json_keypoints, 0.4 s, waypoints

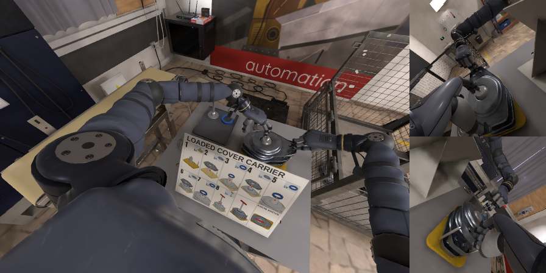R 621 -83 823, 16 30 -94, -30 92 24, 0, tips 15 43 123, 23 58 126, 6 58 125, -10 43 56, -22 42 51. L 568 107 841, 5 -17 -98, -30 94 -18, 77, tips 15 0 124, 24 -93 126, 6 -93 125, -10 -41 64, -22 -40 57. Base. Head 38 54. Camera 108 46 1356, 46 36 -81, 62 -79 0
{"right": {"points": [601.4, -118.6, 935.8, 623.7, -91.9, 820.5, 617.6, -73.2, 825.5], "thumb": [15.0, 42.9, 122.9], "index": [23.1, 58.4, 125.9], "middle": [6.4, 58.1, 125.2], "ring": [-10.1, 43.0, 56.0], "little": [-22.1, 42.4, 50.9]}, "left": {"points": [562.2, 127.1, 959.3, 553.4, 152.3, 832.6, 583.0, 61.0, 849.9], "thumb": [15.1, -0.1, 124.2], "index": [23.8, -92.6, 125.5], "middle": [6.4, -92.6, 124.9], "ring": [-10.1, -40.6, 64.2], "little": [-21.8, -39.8, 57.5]}, "base": [0.0, 0.0, 0.000], "head": [0.664, 0.942]}

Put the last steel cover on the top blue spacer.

{"right": {"points": [601.7, -120.4, 922.0, 624.2, -93.3, 806.8, 618.2, -74.8, 811.7], "thumb": [20.1, 77.9, 101.9], "index": [19.2, 34.0, 114.2], "middle": [4.6, 36.3, 112.1], "ring": [-10.2, 42.8, 56.0], "little": [-21.6, 41.9, 51.2]}, "left": {"points": [578.1, 155.7, 990.4, 567.4, 184.2, 864.0, 605.8, 93.2, 879.8], "thumb": [15.1, -0.3, 124.3], "index": [23.8, -94.6, 125.6], "middle": [6.4, -94.6, 124.9], "ring": [-10.2, -40.6, 65.4], "little": [-21.8, -39.8, 59.3]}}
